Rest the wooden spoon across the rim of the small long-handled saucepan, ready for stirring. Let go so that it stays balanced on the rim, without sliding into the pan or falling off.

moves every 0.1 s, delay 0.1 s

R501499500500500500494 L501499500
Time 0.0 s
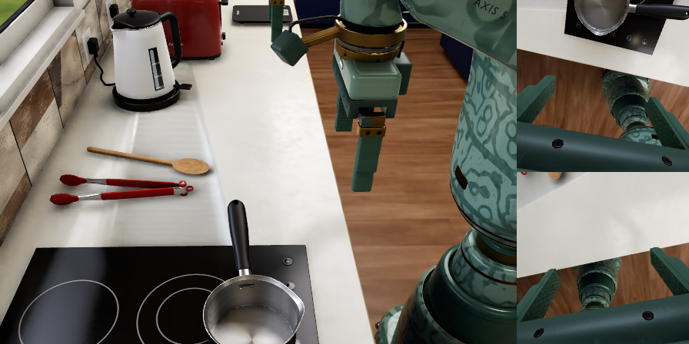C537 R508591495500600500498500600110e558554544 L526584370501600500498500600110e586549336

R497500499500500502500 L502499498500500501500
R491501496500501504484 L503500495500499502500
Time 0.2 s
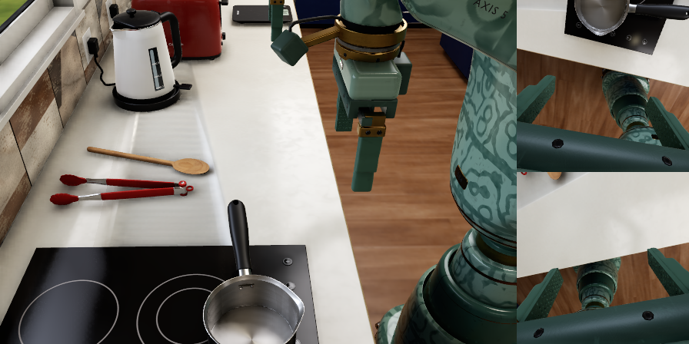C537 R508591495500600500498500600104e558554544 L526584370501600500498500600110e586549336

R481503491501503508500 L505500489500498503500
R469506487502505513483 L507500483500497505500
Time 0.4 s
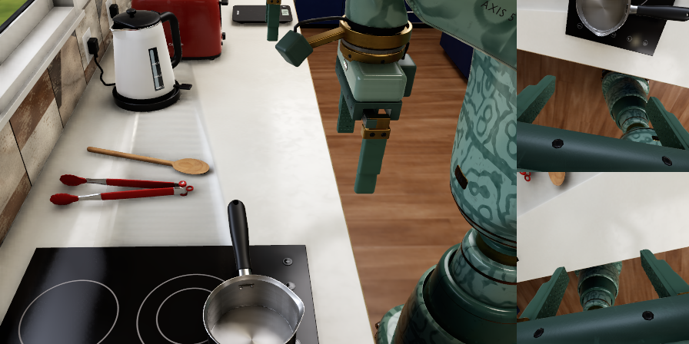C537 R505592494496600500499500600088e558555543 L527584369499600500497500600110e587550335

R462509484502506517500 L509499478500497507500
R459510483502506519482 L510499476500496508500
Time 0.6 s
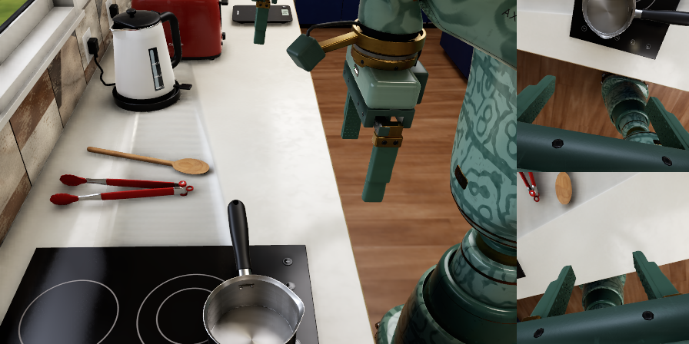C537 R498593491486599502504498600071e556556540 L528584365495600500495500600110e590551332

R458511483502506519500 L510499476500496508500
R458512483502506519491 L510499477499496507500
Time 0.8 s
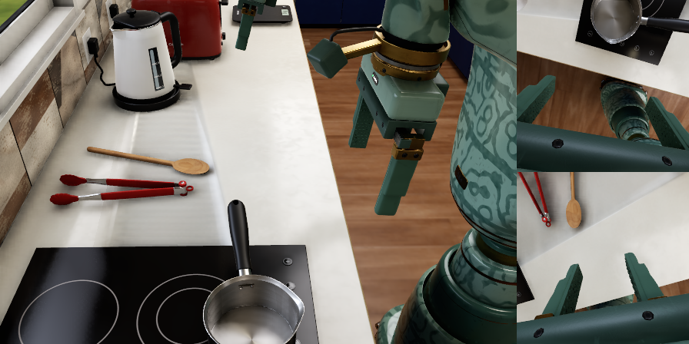C537 R489596488473596505508497600053e554558536 L530584360489599500492499600110e594554329

R459514483502507520500 L510499476499496507500
R460515484502507520500 L510499476500496507500
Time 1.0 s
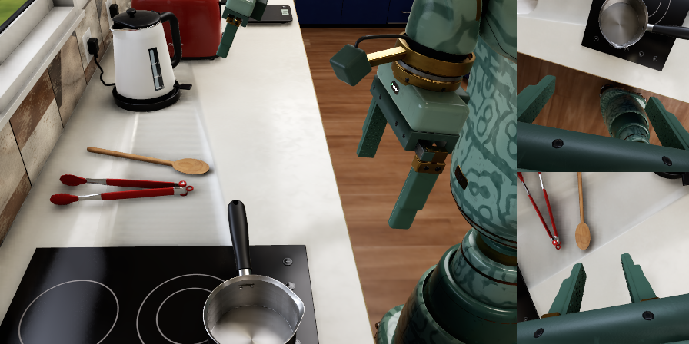C537 R480598484462592508513497599044e551561532 L532583355484599499490499599110e599557325

R461516484502506520500 L510500476500497507500
R462517484503506520500 L510499477499497507500
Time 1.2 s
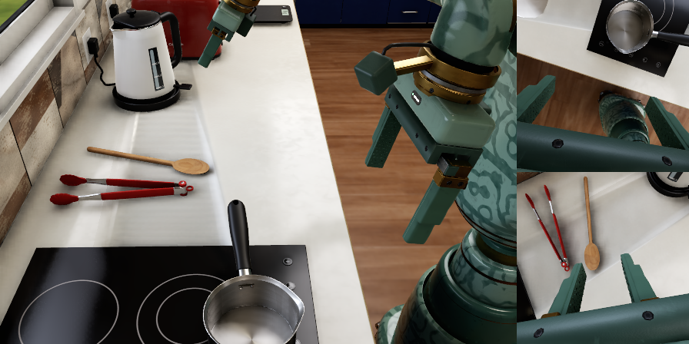C537 R471602481450586512519497598044e549565527 L534583350478598499487498599110e603561322

R465519486502506519500 L510499478499496507500
R471519488502505517500 L509499480500496507500
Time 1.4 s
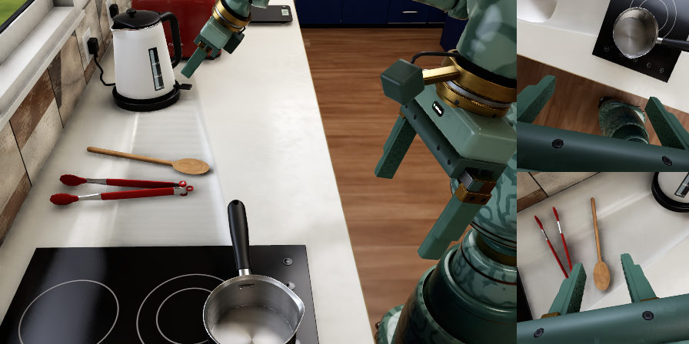C537 R463606478440578517524498597044e548568521 L536583345473596498485498599110e607564320

R479516492501503512500 L507499485500498505500
R488511495501501507500 L504499491500499503500
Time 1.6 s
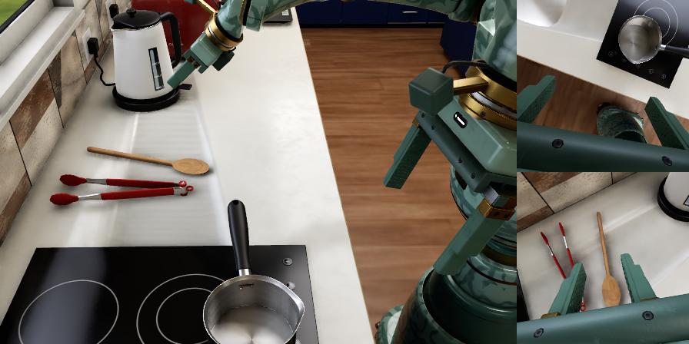C537 R458610476432571520527499596044e547572516 L537583340468595497482497598110e611568318

R494506498 L502499496
R498503500500500501500
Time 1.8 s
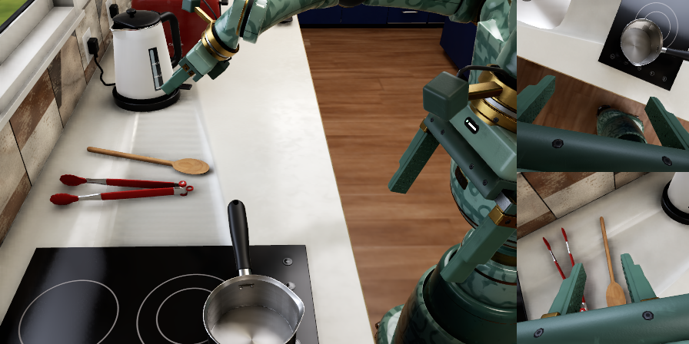C537 R456611475430569521528500596044e547574514 L538583339467594497482497598110e613569318

hold
L501500500
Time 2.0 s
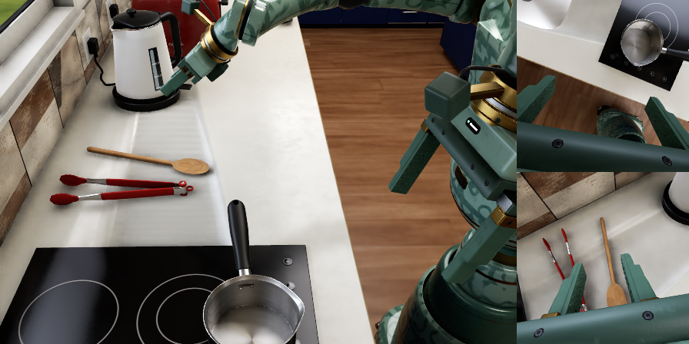C537 R455612475430568521528500596044e547575513 L538583339467594497482497598110e613570318

hold
hold
hold
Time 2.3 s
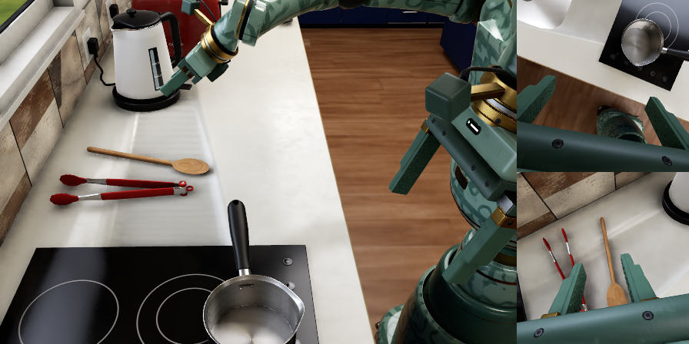C537 R455612475430568521528500596044e547575513 L538583339467594497482497598110e613570318

R501499501
hold
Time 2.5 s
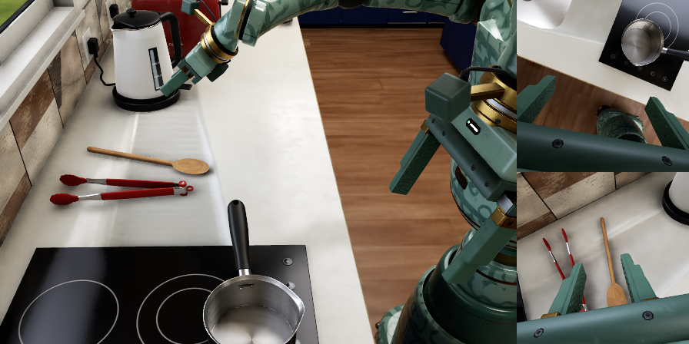C537 R455612475430568521528500596044e547575513 L538583339467594497482497598110e613570318

R501499500
hold
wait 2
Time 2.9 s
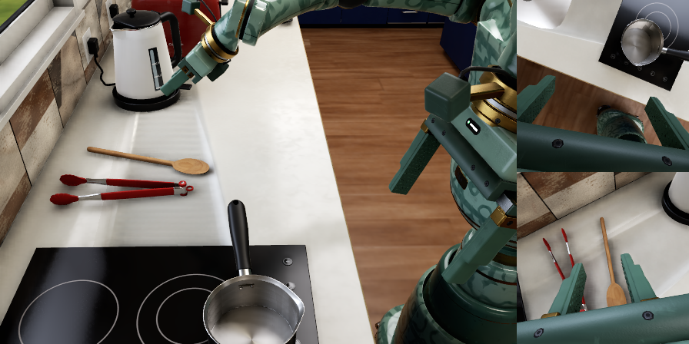C537 R455612475430568521528500596044e547575513 L538583339467594497482497598110e613570318

R500504500e498509501 L500504500e498506500
R500511500e496522502 L500510500e496515499
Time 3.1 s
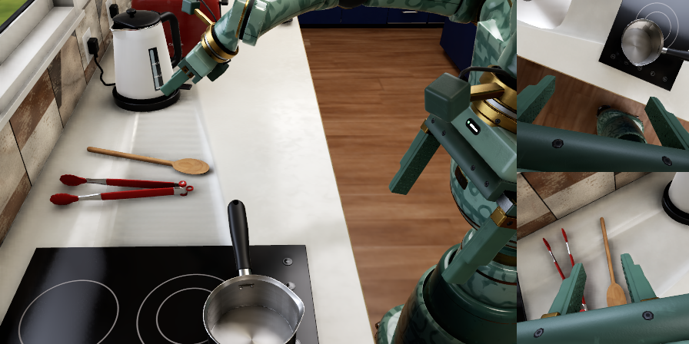C537 R455612475430568521528500596044e547575513 L538583339467594497482497598110e613570318

R499520501e494532504 L499518500e495522499
R499524501e493536505 L499523500e496526499
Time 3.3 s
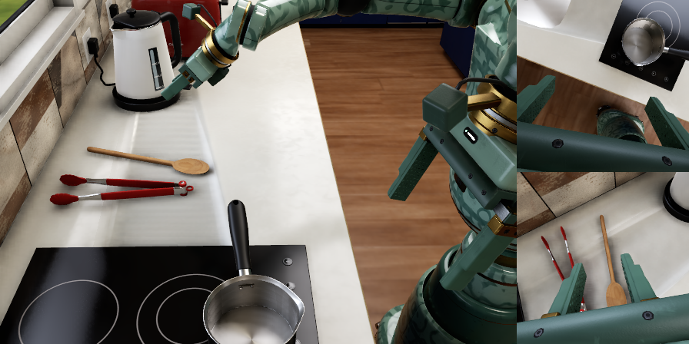C537 R455615475430568520528500596044e546579514 L538586339467594497482497598110e612573318

R500526501500501500500e493538504 L499525500e495528499
R500522500e493534504 L500522500e495525499
